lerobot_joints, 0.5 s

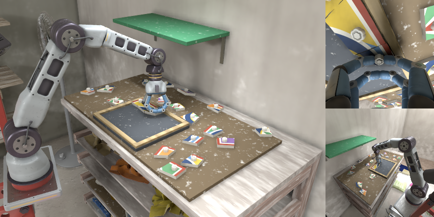R joints -5 26 91 -12 68 25, 880 -3 48, -6 -20 -98, 96 -27 0, 14, tips 18 -16 130, 18 15 131, -18 6 129, -18 -5 129. Torso joints 255. Base. Camera 396 -1129 712, 37 80 -47, 91 -42 0
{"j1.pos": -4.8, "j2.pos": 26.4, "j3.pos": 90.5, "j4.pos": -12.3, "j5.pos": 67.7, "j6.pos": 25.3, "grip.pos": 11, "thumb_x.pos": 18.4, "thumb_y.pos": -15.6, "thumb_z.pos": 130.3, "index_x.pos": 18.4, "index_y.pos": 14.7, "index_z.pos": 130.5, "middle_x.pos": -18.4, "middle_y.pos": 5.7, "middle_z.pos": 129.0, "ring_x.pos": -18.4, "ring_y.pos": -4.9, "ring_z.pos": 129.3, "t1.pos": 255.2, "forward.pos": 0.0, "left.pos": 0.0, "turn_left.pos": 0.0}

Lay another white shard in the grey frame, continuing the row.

{"j1.pos": -4.5, "j2.pos": 25.8, "j3.pos": 89.4, "j4.pos": -12.1, "j5.pos": 69.4, "j6.pos": 24.7, "grip.pos": 15, "thumb_x.pos": 18.4, "thumb_y.pos": -18.4, "thumb_z.pos": 129.7, "index_x.pos": 18.4, "index_y.pos": 17.3, "index_z.pos": 130.1, "middle_x.pos": -18.4, "middle_y.pos": 7.8, "middle_z.pos": 128.8, "ring_x.pos": -18.4, "ring_y.pos": -7.1, "ring_z.pos": 129.2, "t1.pos": 255.2, "forward.pos": 0.3, "left.pos": 0.1, "turn_left.pos": 0.0}
